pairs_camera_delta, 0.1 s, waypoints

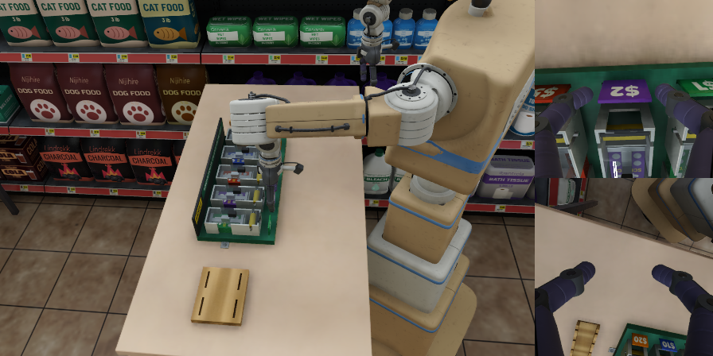R 316 -300 1466, 6 69 72, 15 71 -69, 54, tips 0 -36 146, 0 35 146. L 17 56 1324, 6 69 72, -11 72 -68, 59, tips 0 38 146, 0 -38 147. Base. Camera 1051, -6 -69 -72

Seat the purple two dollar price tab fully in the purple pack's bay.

R: position x=+0 y=+0 z=+0 rotation rx=+0.2 ry=+0.4 rz=+0.4 grip=-1 thumb thumb_x=+0 thumb_y=+0 thumb_z=+0 index index_x=+0 index_y=+1 index_z=+0 | L: position x=+1 y=+0 z=-1 rotation rx=+0.0 ry=-0.1 rz=+0.0 grip=-1 thumb thumb_x=+0 thumb_y=+0 thumb_z=+0 index index_x=+0 index_y=+0 index_z=+0 | base forward=+0 left=+0 turn_left=+0.0
